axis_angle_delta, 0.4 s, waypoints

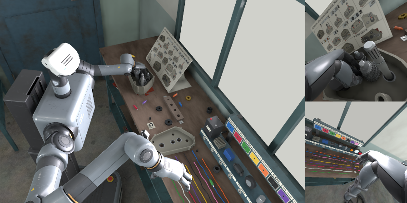R 517 -300 450, 0 0 -100, 100 0 0, 96, tips 17 -13 122, 29 106 123, 6 107 125, -18 107 121. L 305 618 66, 1 1 -100, -66 -75 -1, 24, tips 16 -25 124, 25 -66 125, 6 -65 125, -14 -43 56. Base. Camera 451 -707 1303, -2 66 -75, 99 9 5

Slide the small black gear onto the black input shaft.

right position: 0.0 0.0 0.0
left position: 0.0 0.0 0.0; gripper: 3.1; thumb: 0.0 0.4 0.0; index: 0.0 -0.5 0.0; middle: 0.0 -0.5 0.0; ring: 0.0 0.1 0.0
base: 0.0 0.0 0.0
